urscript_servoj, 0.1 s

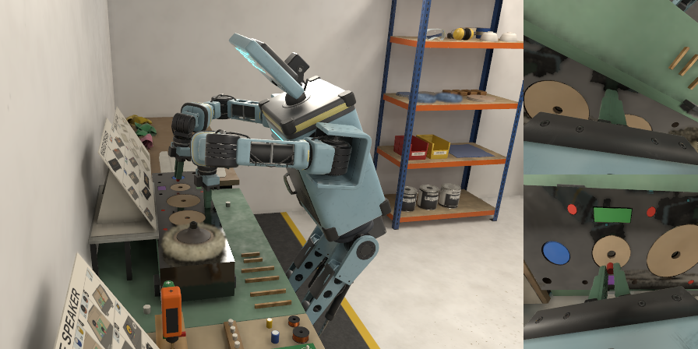R joints 111 56 -89 114 82 -83 44, 482 -257 179, 13 4 -99, -26 97 0, 12. L joints 121 6 -106 102 94 -73 110, 394 -43 142, 0 -1 -100, -25 97 -1, 0. Torso joints 427. Base. Camera 592 1536 835, -23 -91 -34, -97 23 3
servoj([1.9445, 0.9770, -1.5571, 1.9948, 1.4391, -1.4553, 0.7632]) # right
rq_move(227) # right
servoj([2.1181, 0.0974, -1.8466, 1.7795, 1.6359, -1.2785, 1.9125]) # left
rq_move(255) # left
set_torso([0.427])
set_base([0.000, 0.000, 0.0000])

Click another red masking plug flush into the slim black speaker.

servoj([1.9735, 0.9769, -1.5786, 1.9928, 1.4517, -1.4480, 0.7618]) # right
rq_move(255) # right
servoj([2.1121, 0.0934, -1.8571, 1.7740, 1.6270, -1.2708, 1.9126]) # left
set_torso([0.424])
set_base([0.000, 0.000, -0.0001])
